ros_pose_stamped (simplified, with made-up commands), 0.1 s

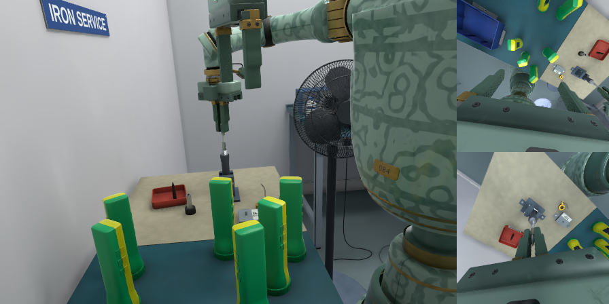R 353 -359 203, 0 0 -100, -57 82 0, 9. L 411 -26 359, 0 0 -100, 0 -100 0, 110. Base. Camera 564 434 400, -26 -92 -31, -95 29 -7
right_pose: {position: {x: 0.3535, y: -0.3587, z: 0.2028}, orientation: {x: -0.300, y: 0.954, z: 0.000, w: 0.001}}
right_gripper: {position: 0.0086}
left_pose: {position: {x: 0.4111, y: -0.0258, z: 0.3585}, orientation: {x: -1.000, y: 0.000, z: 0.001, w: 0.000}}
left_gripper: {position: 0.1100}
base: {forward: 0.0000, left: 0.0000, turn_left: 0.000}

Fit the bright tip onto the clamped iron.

right_pose: {position: {x: 0.3532, y: -0.3586, z: 0.1996}, orientation: {x: -0.300, y: 0.954, z: 0.000, w: 0.001}}
right_gripper: {position: 0.0000}
base: {forward: 0.0002, left: 0.0000, turn_left: 0.000}
